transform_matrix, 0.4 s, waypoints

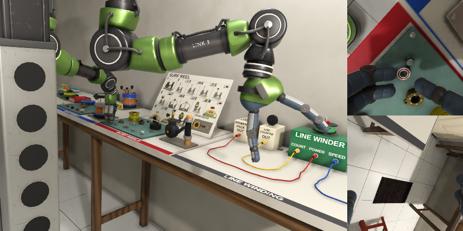R 235 -554 185, 19 -55 -82, 46 -68 56, 126, tips 0 -75 146, 12 74 147, -12 74 147. L 413 358 21, 12 10 -99, 76 63 16, 20, tips 0 19 129, 12 -18 131, -12 -18 131. Base. Camera -327 -747 338, 72 67 -21, 69 -72 7
right matrix: 0.867 0.463 0.186 0.235 0.483 -0.684 -0.547 -0.554 -0.126 0.564 -0.816 0.185; gripper: 0.126; thumb: 0.000 -0.075 0.146; index: 0.012 0.074 0.147; middle: -0.012 0.074 0.147
left matrix: -0.640 0.759 0.123 0.413 0.769 0.632 0.096 0.358 -0.004 0.156 -0.988 0.021; gripper: 0.020; thumb: 0.000 0.019 0.129; index: 0.012 -0.018 0.131; middle: -0.012 -0.018 0.131
base: 0.000 0.000 0.000

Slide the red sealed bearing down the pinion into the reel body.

left matrix: -0.640 0.758 0.123 0.414 0.768 0.633 0.098 0.358 -0.004 0.157 -0.988 0.001; index: 0.012 -0.019 0.130
